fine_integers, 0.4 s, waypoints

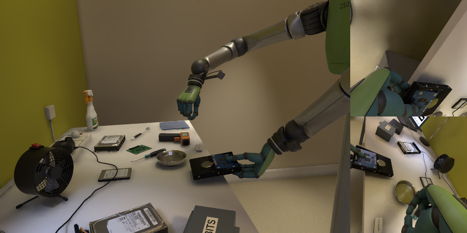R 573 -262 129, -1 0 -100, 75 66 -1, 0, tips 17 37 106, 19 52 108, 7 44 68, -10 41 61, -21 40 55. L 530 -25 36, 85 -53 -6, 1 -10 100, 12, tips 14 -29 127, 21 -57 123, 3 -54 121, -13 -51 119, -28 -59 109. Camera 878 607 373, -25 -94 -24, -96 27 -4
57309,-26240,12936,-12910,-28607,102,0,1716,3698,10641,1921,5153,10794,657,4365,6828,-952,4104,6054,-2141,4001,5542,53031,-2498,3612,15147,7646,8257,1187,1446,-2868,12689,2079,-5714,12340,314,-5397,12110,-1252,-5067,11850,-2758,-5940,10892

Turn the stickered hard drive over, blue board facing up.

57289,-26239,12944,-12911,-28606,97,0,1768,3956,10528,1906,4975,10616,645,4345,6902,-957,4113,6027,-2105,3973,5575,52944,-2624,1381,15669,6873,8938,60,593,-5960,11604,2006,-4178,11648,378,-4583,11706,-1038,-4328,11398,-2754,-5957,10896
